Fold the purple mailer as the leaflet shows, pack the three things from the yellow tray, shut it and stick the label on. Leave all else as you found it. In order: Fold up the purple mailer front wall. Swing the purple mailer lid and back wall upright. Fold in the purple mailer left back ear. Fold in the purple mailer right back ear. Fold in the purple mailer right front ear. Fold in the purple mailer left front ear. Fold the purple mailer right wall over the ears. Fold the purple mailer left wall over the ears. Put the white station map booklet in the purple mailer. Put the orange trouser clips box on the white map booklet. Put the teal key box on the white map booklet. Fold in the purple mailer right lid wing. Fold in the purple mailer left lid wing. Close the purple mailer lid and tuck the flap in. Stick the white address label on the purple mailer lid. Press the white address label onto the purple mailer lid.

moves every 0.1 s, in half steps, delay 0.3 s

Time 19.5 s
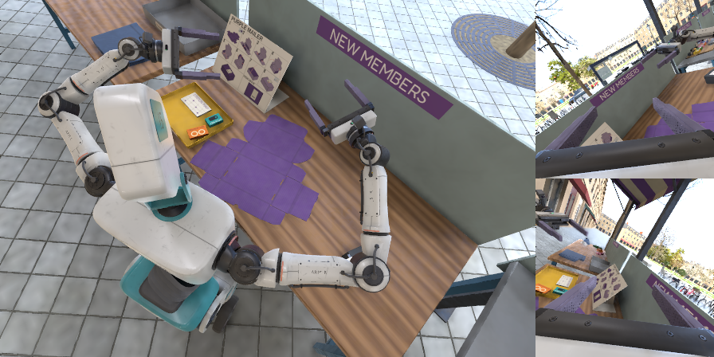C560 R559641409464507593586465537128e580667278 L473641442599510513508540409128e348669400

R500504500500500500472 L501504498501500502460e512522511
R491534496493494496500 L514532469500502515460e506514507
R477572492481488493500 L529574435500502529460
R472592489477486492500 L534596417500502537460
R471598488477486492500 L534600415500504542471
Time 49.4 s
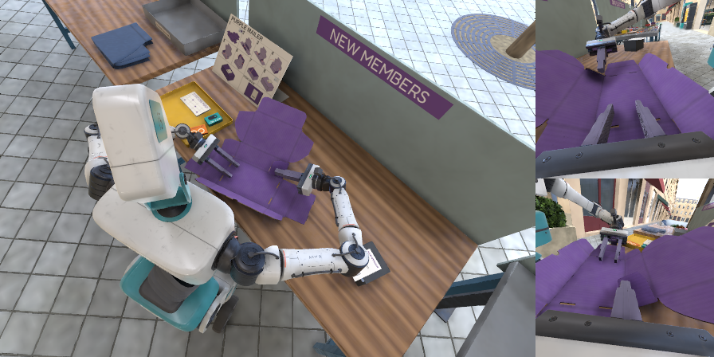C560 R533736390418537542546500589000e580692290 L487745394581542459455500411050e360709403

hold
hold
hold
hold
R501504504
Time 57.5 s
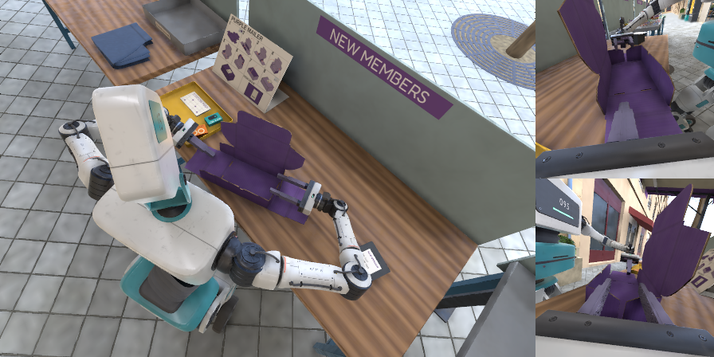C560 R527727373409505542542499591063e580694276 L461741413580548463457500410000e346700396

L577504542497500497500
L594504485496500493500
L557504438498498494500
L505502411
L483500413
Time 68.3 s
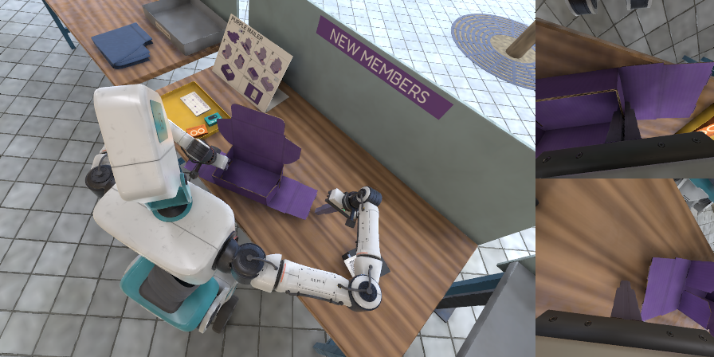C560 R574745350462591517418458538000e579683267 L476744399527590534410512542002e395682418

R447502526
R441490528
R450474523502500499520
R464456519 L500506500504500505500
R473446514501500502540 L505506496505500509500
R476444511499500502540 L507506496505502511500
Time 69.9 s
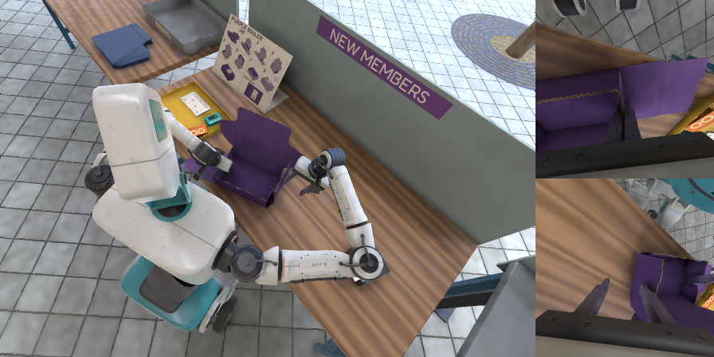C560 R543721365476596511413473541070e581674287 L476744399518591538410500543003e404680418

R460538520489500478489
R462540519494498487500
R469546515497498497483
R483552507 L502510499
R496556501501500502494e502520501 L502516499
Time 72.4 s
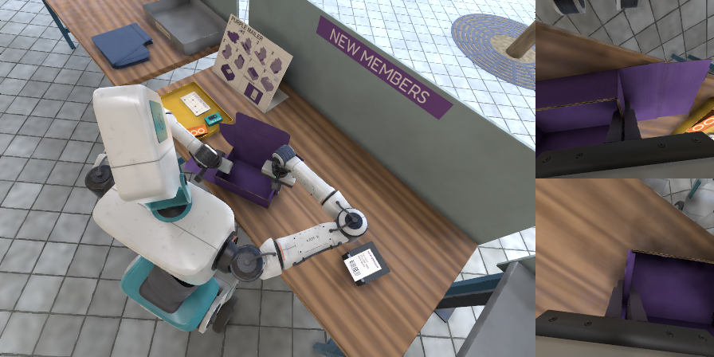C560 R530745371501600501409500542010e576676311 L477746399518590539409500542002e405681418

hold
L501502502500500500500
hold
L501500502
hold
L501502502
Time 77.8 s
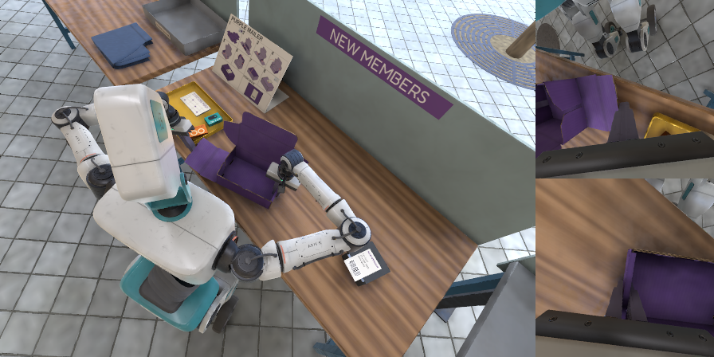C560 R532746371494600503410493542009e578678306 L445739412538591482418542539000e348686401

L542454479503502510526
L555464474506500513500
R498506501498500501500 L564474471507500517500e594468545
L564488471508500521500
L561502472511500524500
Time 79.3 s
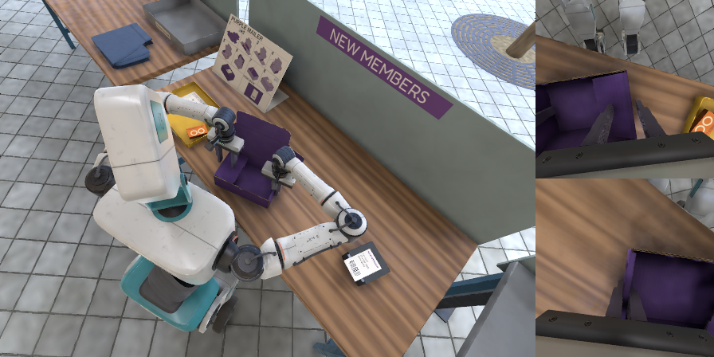C560 R530747371501600501409500542009e576677311 L480733395500600500410499543052e409673417

L487534506
L488514503498502499490
L483502507498502501489
L481498508
L485496506
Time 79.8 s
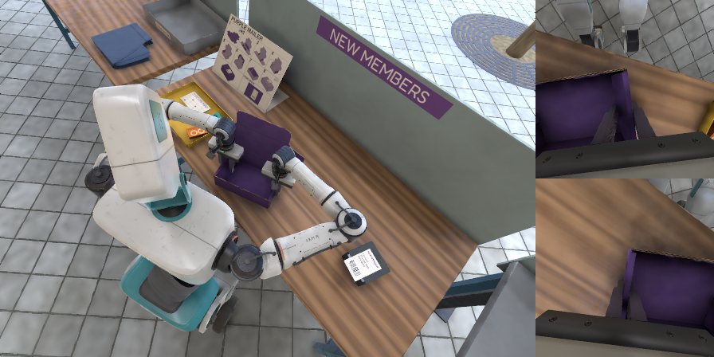C560 R531747371501600501409501542009e576677311 L479744395500600501409500542031e407679417

R503506497
hold
L490500503501500504490
L490500503501500504490
L495502504501502504490
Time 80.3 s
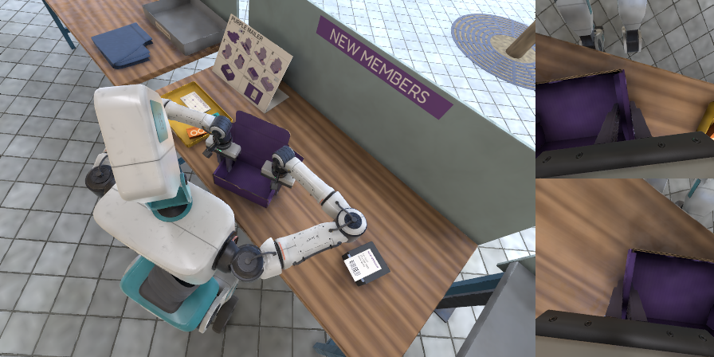C560 R530747372500600501409499542009e576677312 L477743396502600500410501543024e404679418

L497512503501502504491
L496522501501502502492e500502500
L496532501501500502492
L498538501499500502493
L499536498499502502494
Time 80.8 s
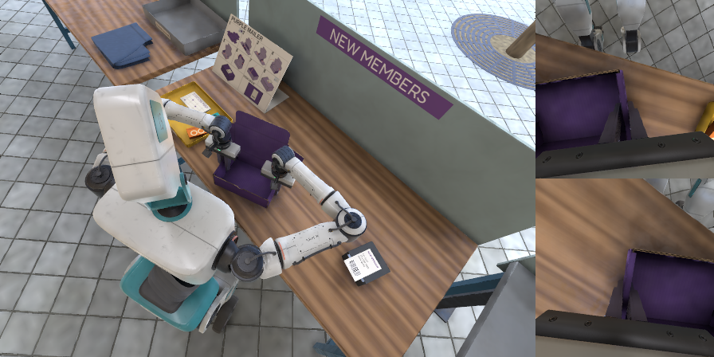C560 R530747372500600501409500542009e576677312 L476743397501600500410501543016e404679418

L502526499500502500495
L502526499498502501495
L501524498498502501495
hold
L501522498
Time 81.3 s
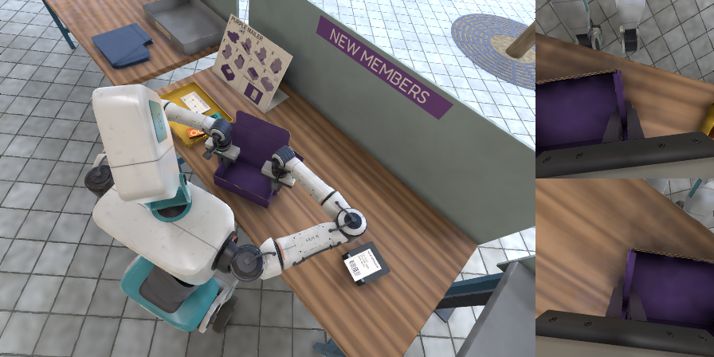C560 R530747372500600501409500542009e576677312 L476747397500600501409500542009e404680418

hold
R502502499 L501512498
R500500500498500501521 L501502498498500501521
L501500498
hold
L500500500
hold
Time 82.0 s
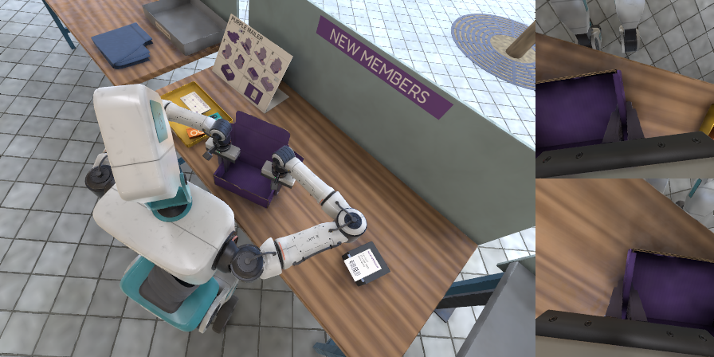C560 R530747372500600501409500542009e576677312 L476747397500600501409499542009e404680418

hold
R499492498 L500492500
R501444496 L498446499
R504396493500500500510 L491398498500500500540
R518386482 L475390501502494499540
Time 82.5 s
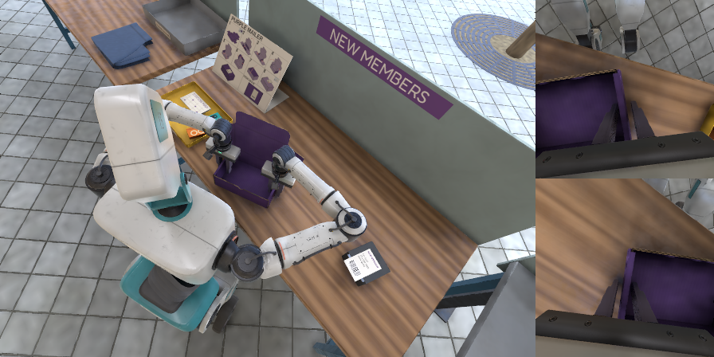C560 R530747372500600500409500542030e576677312 L476747397500600500410500543030e404680418

R537402470e507458458 L457408508502488501540
R566428454 L427436521507474502540
R586450446500504500500 L398460530511460503540
R590464457499520498500 L386474537516454504531e393476483
R583470476498540494500 L388482545516454504500e392466471
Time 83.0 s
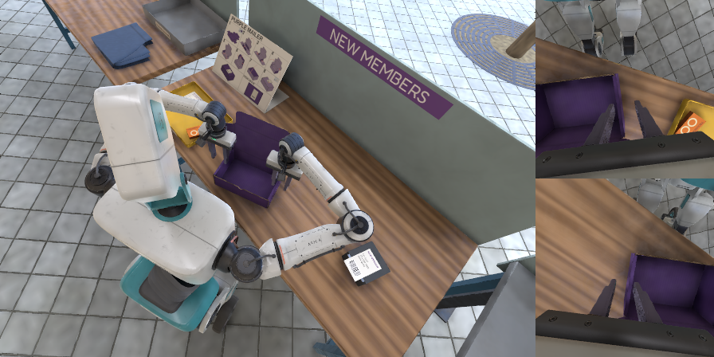C560 R534723368500600500409500542040e577667306 L471725397500600502408499538057e399669417

R573474502499564490500 L408492564511458503500e415484473
R565478523500584487500 L435500586509462504500e445504483
R560480533500590487500 L463510609509466504500
R557478531503590489500e488466524 L484514623511468503500
R556478529503590489500e484456523 L489518628511470503500
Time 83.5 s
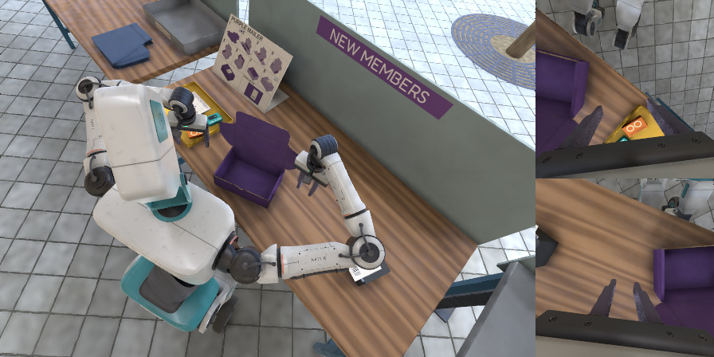C560 R556712359503600500426502567040e579666291 L443717409496599513400496499101e373663412

R558476529502590487500e481456528 L492518629511470503500
R557478531502590487500e477454534 L492518629513470502500
R552478529503584489500e477460534 L492518629513470502500
R532486516504552491500 L492516629513472500500
L492516629513472500500
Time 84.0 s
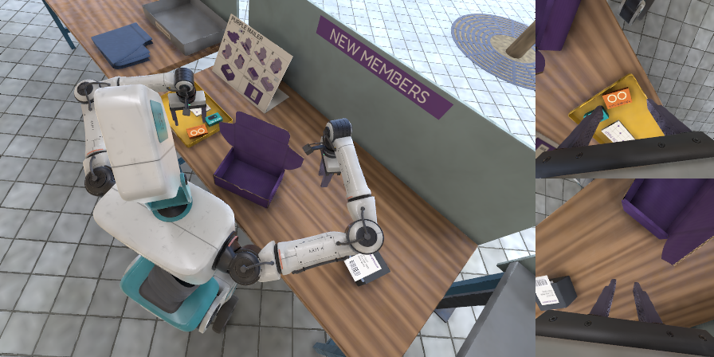C560 R573706367512599494503505600040e576657299 L437720442488598519405495468101e372666412

R502500499 L492516623513472502500
L492516617511472503500
L496512587509480502500
L500506550508490500500
L500504523
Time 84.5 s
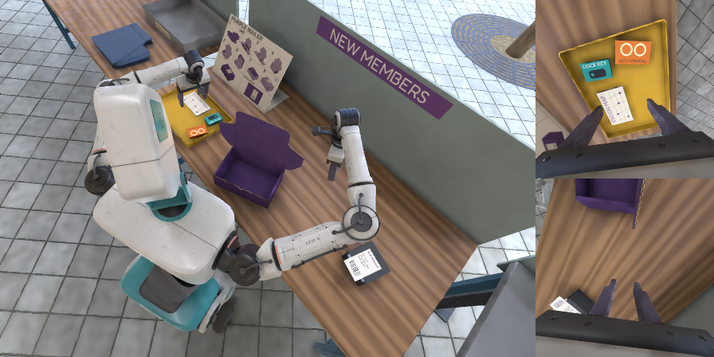C560 R580703371515598491543502590040e573652304 L434725477480595523418497442101e387668416

hold
hold
hold
L496536509
L491570519500502500500
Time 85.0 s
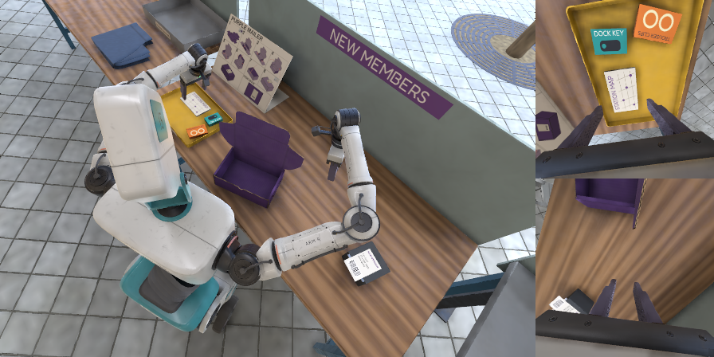C560 R580703371515598491542502591040e573652303 L433727490478594525425500434101e398670417

L492572515
L499554504
L502546499
L500544500500500500497
L498526501
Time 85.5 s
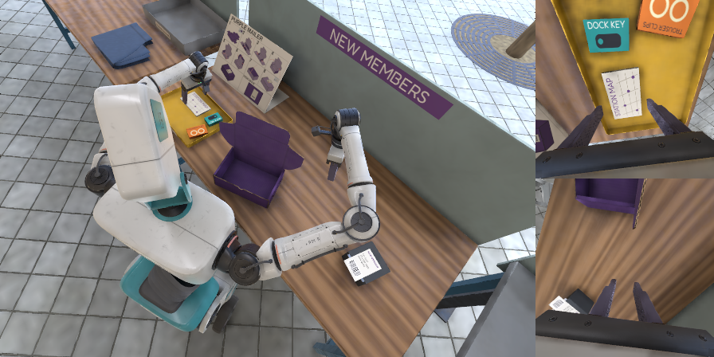C560 R580703371515598491542502591040e573652303 L432738492478594525424500435101e398675418

L500508500
hold
hold
L500500500500500500497
hold
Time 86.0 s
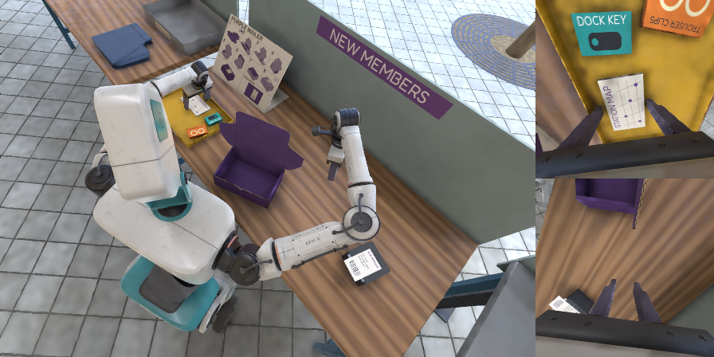C560 R580703371515598491542502591040e573652303 L432746492478594526424500435101e398679418

L500500500500500500497
hold
L500500500500500500497
hold
L500500500500500500497
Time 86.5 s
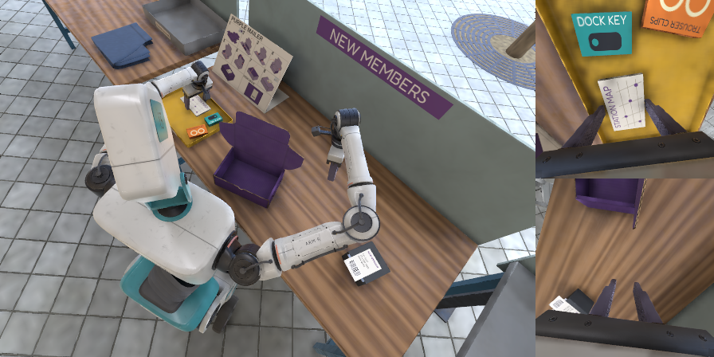C560 R580703371515598491542502591040e573652303 L432746492478594526424500435092e398679418

hold
L500500500500500500497
hold
L500500500500500500497
hold
hold
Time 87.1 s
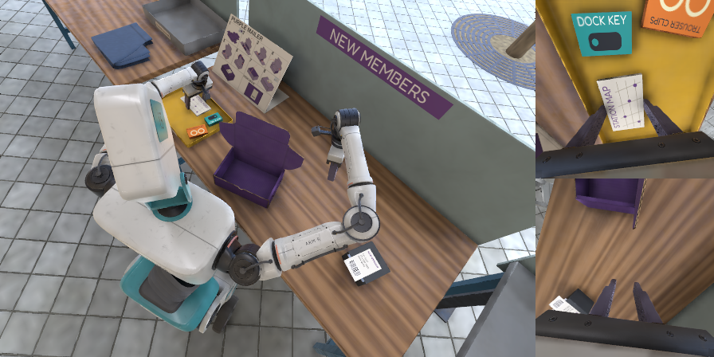C560 R580703371515598491542502591040e573652303 L432746492478594526424500435085e398679418

L500490500
L500446500
L500400494
L502394472500496500500
L505418446500492500500
L508450412500486500500
L510472385498482501500
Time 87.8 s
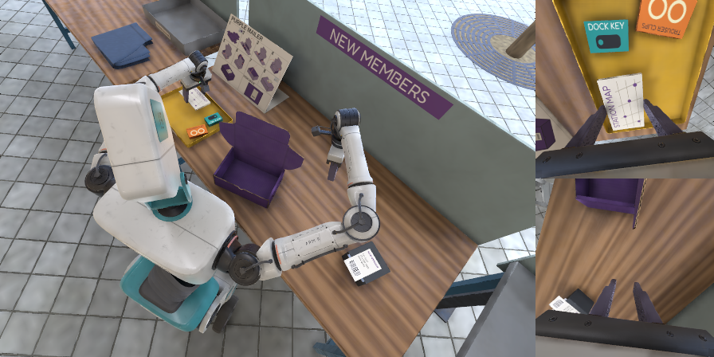C560 R580703371515598491542502591040e573652303 L432732491478594526424500435085e397674418

L511484372498482501500e456486492
L512490369498482501500e469468488
L512490369498480501500e478450483
L513490367496480501500e491444482
L513490367496480499500e500438479
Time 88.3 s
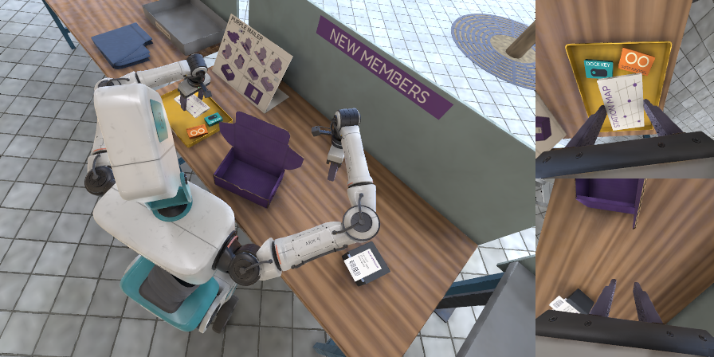C560 R580703371515598491542502591040e573652303 L434721463475594524434501425085e385666416

L513492367496480499500e505450482
L513490367496480501500e515450481
L519492372498480501500e528452483
L537492385498484501500e549460488
L561496401498488499500e575470493
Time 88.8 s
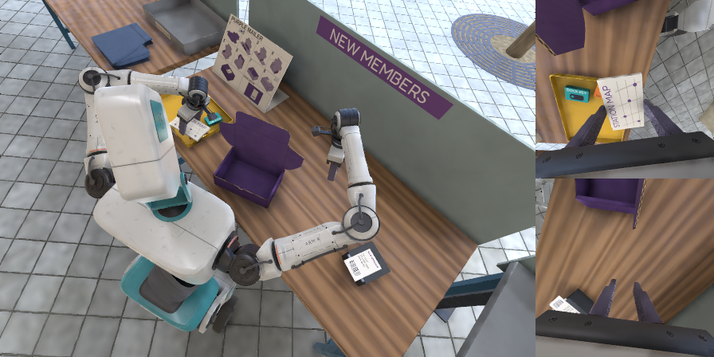C560 R580703371515598491542502591040e573652303 L437718431471594519447501415085e382652411

L587500420e600478492
L608502435e619488488
L619504442e625496480
L620504446e625502470
L620504446499500498500e620508461
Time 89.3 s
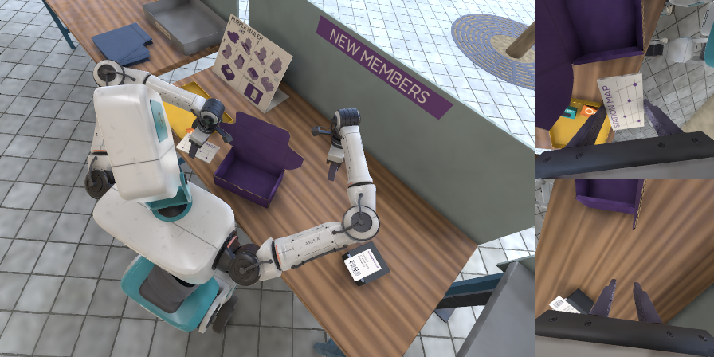C560 R580703371515598491542502591040e573652303 L453716401469594515458501409085e399642407

L622504446e617514451
L622504448499500498500e614520442
L615504450
L579502464
L542502481
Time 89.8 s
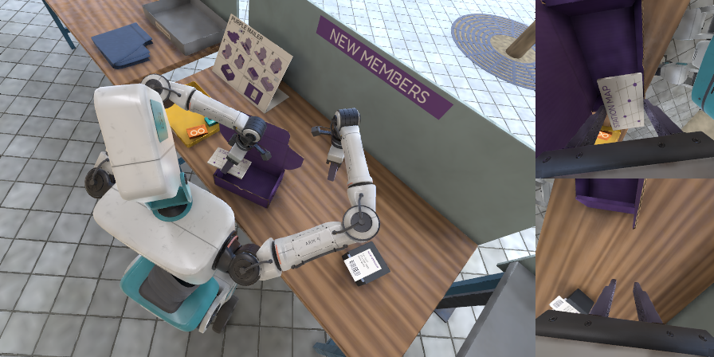C560 R580703371515598491542502591040e573652303 L486717385468594514458500409085e433643397

L517502495
hold
hold
hold
L506544515
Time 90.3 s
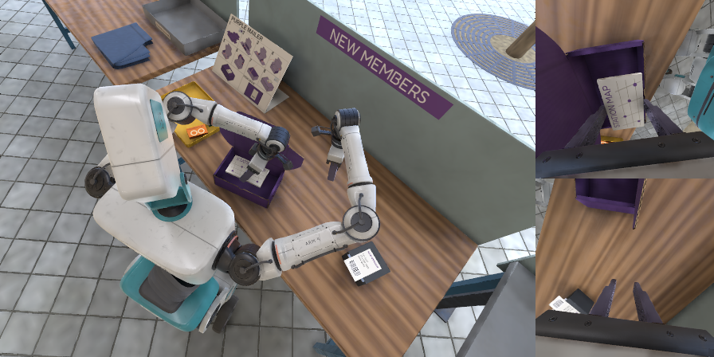C560 R580703371515598491542502591040e573652303 L501717379469594514458500409085e449647387

L512590526
L510612520
L505608511
L501582504
L500554500499500498514
L499526498
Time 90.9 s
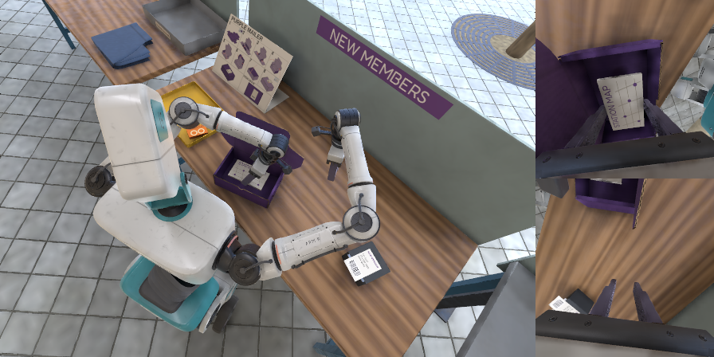C560 R580703371515598491542502591040e573652303 L502734383468594514458499409085e452656389

hold
hold
hold
hold
L500490500
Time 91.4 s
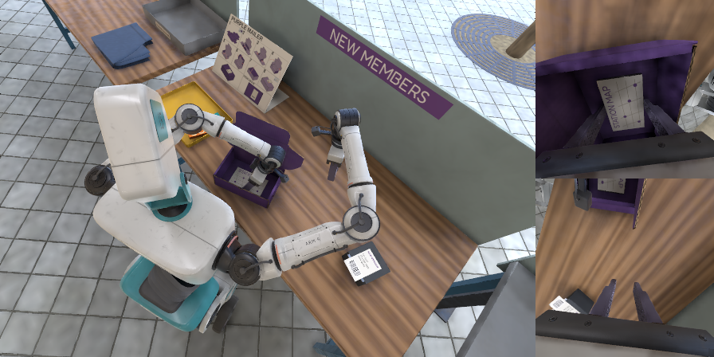C560 R580703371515598491542502591040e573652303 L502747383469594514458500409098e453662391

L500442500
L496392499
L475380499e468428497
L452398499501500502497
L420430513
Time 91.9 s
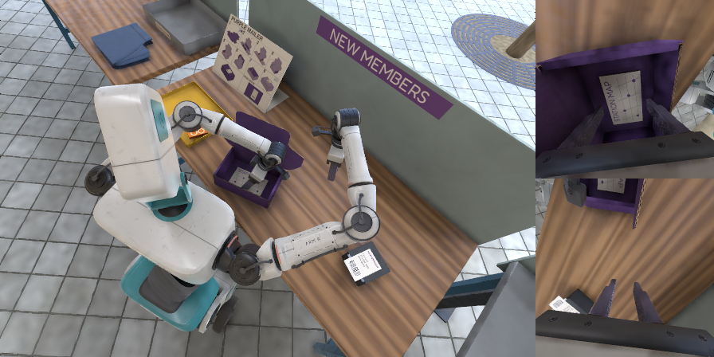C560 R580703371515598491542502591040e573652303 L502738383469594514458500409099e452660390

L396458528
L383480542499500502497
L379494550499500502497
L376498555e379490542
L376498555499498502497e375496530
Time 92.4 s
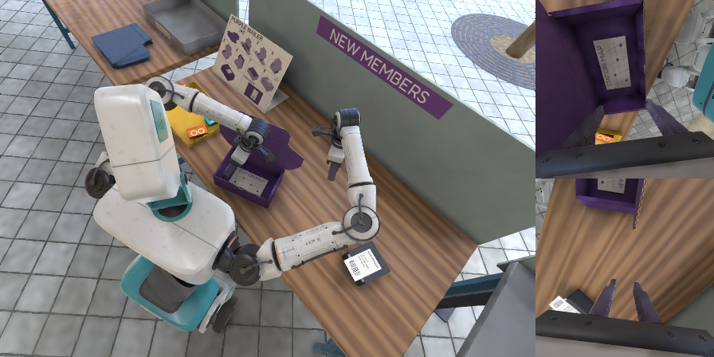C560 R580703371515598491542502591040e573652303 L483717387470594515458501409095e435643396

L380500554e375506522
L388502558500496500497e377516515
L409510574500478494500e386526510
L437520591499456484497e400536506
L464528606499440475500
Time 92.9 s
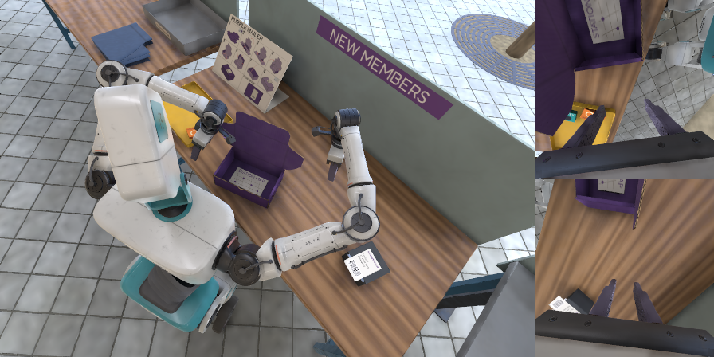C560 R580703371515598491542502591040e573652303 L453716400470594514458500409090e401641407

L482532618500430471497
L488534624502424470500
L491532619502428470497
L494522585502450479500
L499512546503474489497
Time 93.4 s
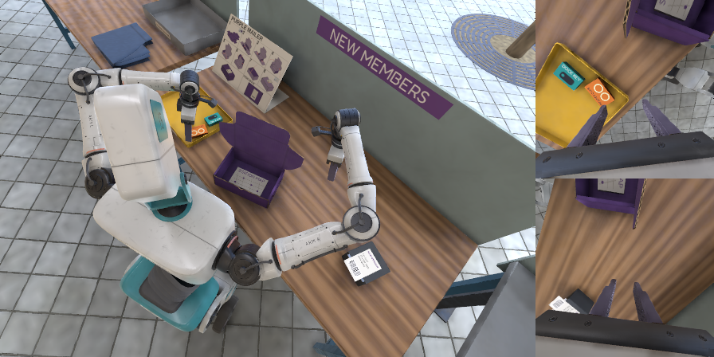C560 R580703371515598491542502591040e573652303 L438722430487599501508502400081e375652409

R500500500 L503504518503490495500
L502500506502496499497
hold
L500500500500500500497
L500506500
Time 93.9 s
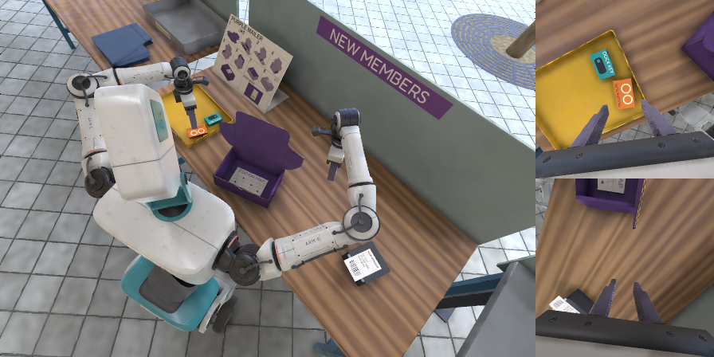C560 R580703371515598491542502591040e573652303 L437726445500600500540500408072e371658410

L500536500e501506502
L501566502
L501572502
L501564502
L500552500500498500500
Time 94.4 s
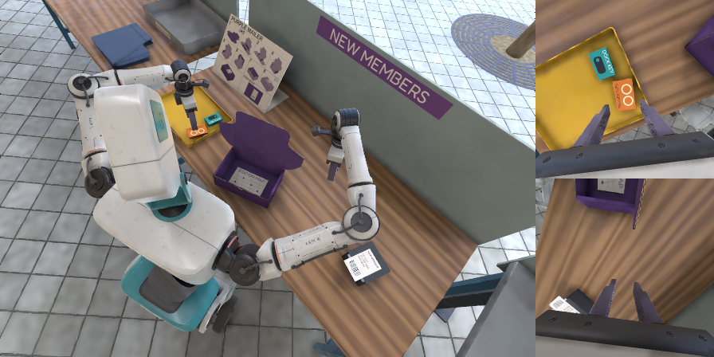C560 R580703371515598491542502591040e573652304 L437732446500600500540500409069e371659410

L500540500500498500497
L500522500
hold
L500500500502500499497
hold
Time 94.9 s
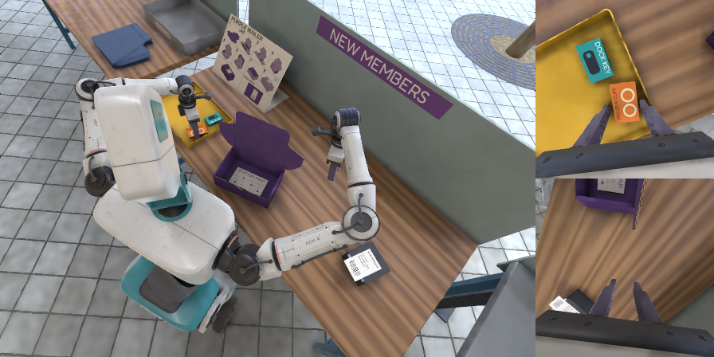C560 R580703371515598491542502591040e573652304 L437746446500600499541499409069e371664412

L500500500500500500497
hold
L500500500500500500497
hold
L500500500500500500497
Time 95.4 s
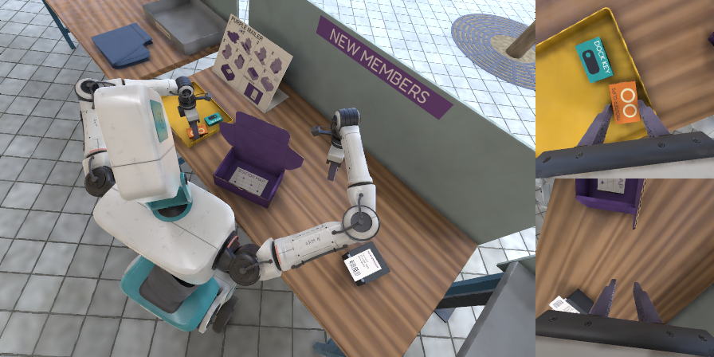C560 R580703371515598491542502591040e573652304 L437747446500600500541500409060e371665412

hold
L500500500500500500497
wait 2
L500490500500500500497
L502446499
L501400496500502500500e497460488
L502394477500514500500e494458485
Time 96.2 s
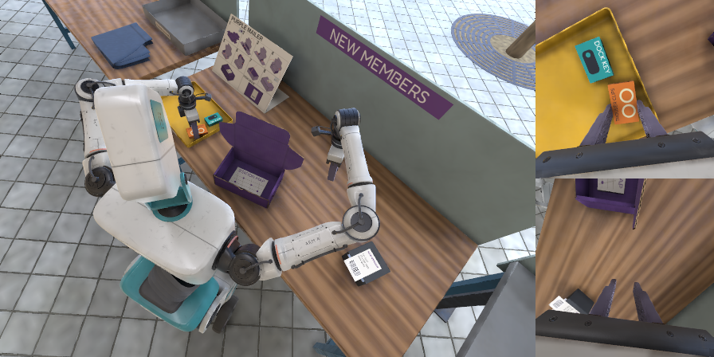C560 R580703371515598491542502591040e573652304 L437747446500600500541500409054e371665412

L504412451500528500500e487466483
L506440419498550501500
L508460393498568501500
L511472380501576502500
L517476380498576501500
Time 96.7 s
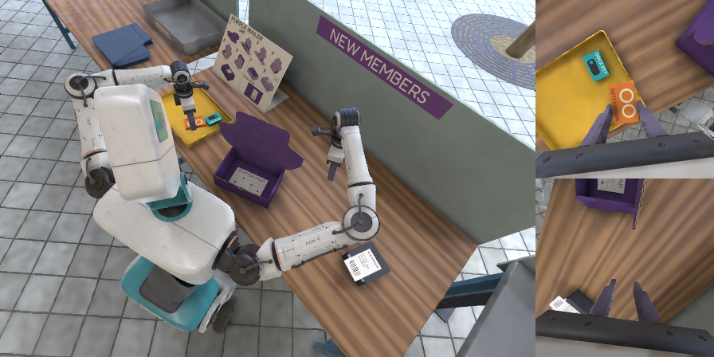C560 R580703371515598491542502591040e573652304 L437725440500600500531500405054e369657408

L536484394498560501500e523476500
L559490408498542501500e555466509
L586496425498522501500e588464516
L607500438e613466515
L617502445e624472510
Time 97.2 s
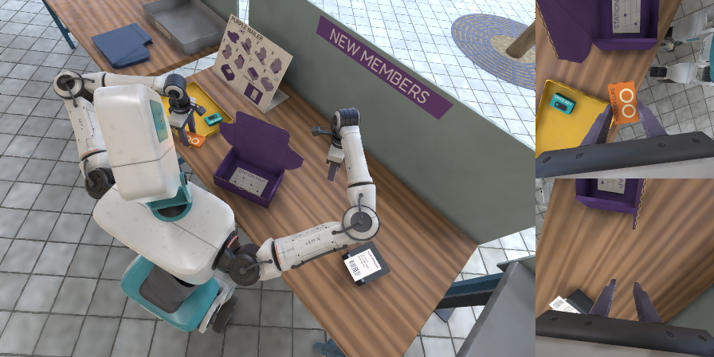C560 R580703371515598491542502591040e573652304 L442717410500600501467501405054e367652406

L620502446498500499500e625478501
L620502448e624484491
L620504448e624492481
L620504448e621498471
L621502450e618504463
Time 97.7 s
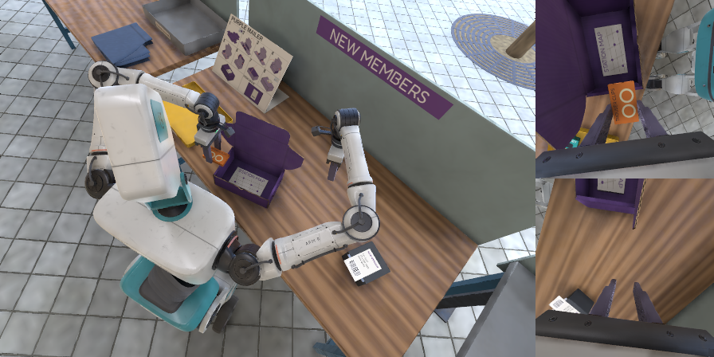C560 R580703371515598491542502591040e573652304 L470716392499600500458500409054e397643408

L621502450e616510454
L615504452e606514448
L582502466
L543500483
L515500496
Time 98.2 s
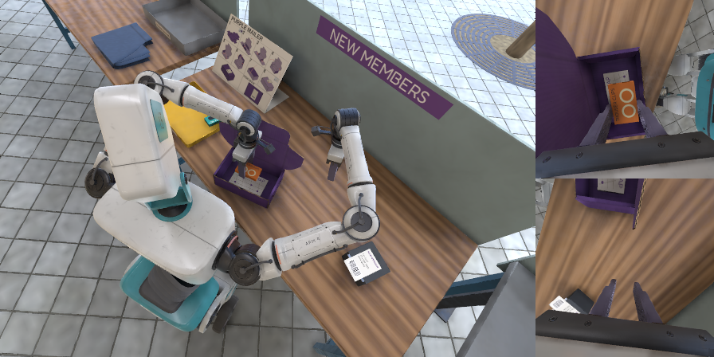C560 R580703371515598491542502591040e573652304 L502717378499600500458499409054e431643399

hold
L502500501
hold
L501508504
L497542518
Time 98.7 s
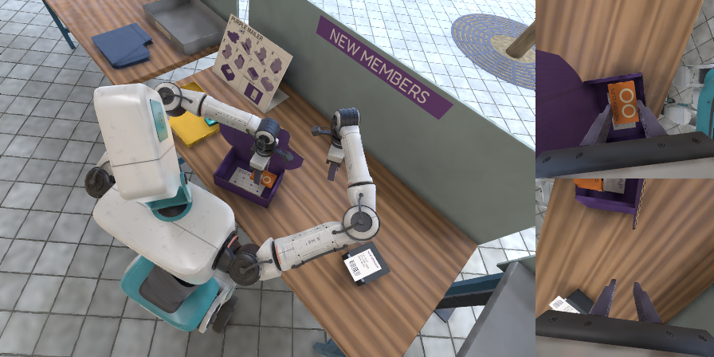C560 R580703371515598491542502591040e573652304 L513717373500600500458500409054e441645393

L494580531
L497600526
L500600513
L501580504
L501552502500500500514
